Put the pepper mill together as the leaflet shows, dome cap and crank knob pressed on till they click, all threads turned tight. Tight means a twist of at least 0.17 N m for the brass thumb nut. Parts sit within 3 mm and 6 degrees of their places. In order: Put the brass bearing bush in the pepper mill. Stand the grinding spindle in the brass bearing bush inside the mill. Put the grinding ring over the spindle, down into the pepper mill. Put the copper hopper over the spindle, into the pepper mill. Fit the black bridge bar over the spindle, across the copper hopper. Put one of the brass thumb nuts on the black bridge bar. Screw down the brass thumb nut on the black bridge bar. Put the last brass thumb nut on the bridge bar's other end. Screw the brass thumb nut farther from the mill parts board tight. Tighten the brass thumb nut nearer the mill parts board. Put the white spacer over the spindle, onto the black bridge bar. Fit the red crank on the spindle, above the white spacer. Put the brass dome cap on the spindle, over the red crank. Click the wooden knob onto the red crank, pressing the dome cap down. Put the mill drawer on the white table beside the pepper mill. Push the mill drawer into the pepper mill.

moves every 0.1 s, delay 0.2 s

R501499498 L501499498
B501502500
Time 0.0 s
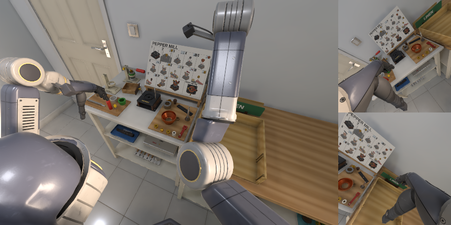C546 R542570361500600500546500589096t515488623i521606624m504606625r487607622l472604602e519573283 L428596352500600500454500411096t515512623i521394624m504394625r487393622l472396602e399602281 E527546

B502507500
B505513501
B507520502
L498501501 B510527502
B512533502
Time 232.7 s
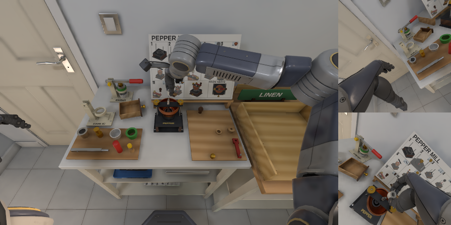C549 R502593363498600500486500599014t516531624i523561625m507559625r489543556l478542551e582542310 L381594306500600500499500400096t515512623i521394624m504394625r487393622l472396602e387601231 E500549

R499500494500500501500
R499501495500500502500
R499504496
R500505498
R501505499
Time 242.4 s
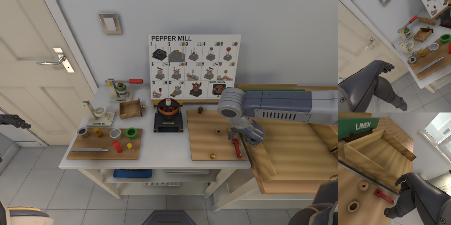C548 R573622324500600501600500493044t515506622i515586620m506544574r490540566l479539560e607541292 L381595307500600500499500400096t515512623i521394624m504394625r487393622l472396602e386601231 E500549

R501506499t501512488i501490493e496497503
R501505500t501512494i501491499
R501505499t501509498i501495500
R502505499t500502500i500497500
R502505499i500499500
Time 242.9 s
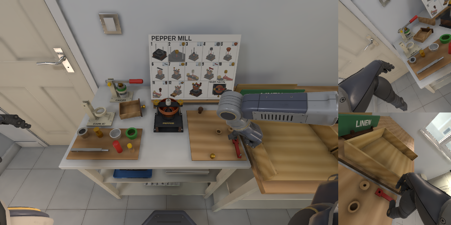C548 R573626324500600501600500493018t517523607i517569608m506544574r490540566l479539560e606542293 L381595307500600500499500400096t515512623i521394624m504394625r487393622l472396602e386601231 E500549

R501505499500501500500t500499500
R501505499t500500499i500498499
R501505499t500508497i501491496m500500498r500500498l500500498
R501505499t500503499i500497499m501500500r501500500l500500499
R501505499t501508498i501494498m500500498r500500498l500501498
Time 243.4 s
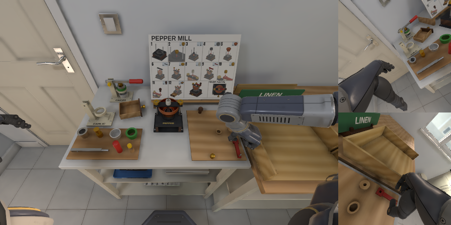C548 R574629324500600500600500492015t517525606i518566606m506543574r490540565l479539559e606544293 L381595307500600500499500400096t515512623i521394624m504394625r487393622l472396602e386601231 E500549

R501505499t500498501i499505502m500500501r500500501l500500501
R501505499
R501505499t500496502
R501505499
R501505500
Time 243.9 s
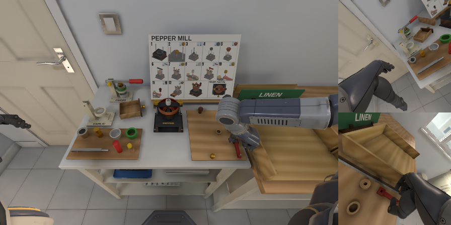C548 R574632324500600501600500492014t517526606i517568607m506543574r490540566l478539559e606546294 L381595307500600500499500400096t515512623i521394624m504394625r487393622l472396602e386601231 E500549

R502506499
R502508499
R502510499
R502513499500501500500
R502515499
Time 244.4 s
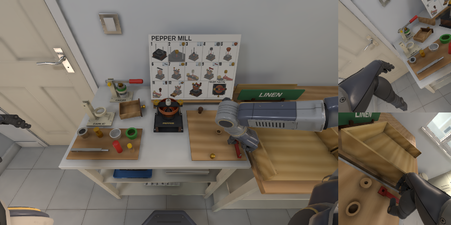C548 R575636324500600501600500492015t517526607i517568608m506543574r490540566l478539559e606549294 L381595307500600500499500400096t515512623i521394624m504394625r487393622l472396602e386601231 E500549

R501515500
R501513499
R500508499
R500502499
hold
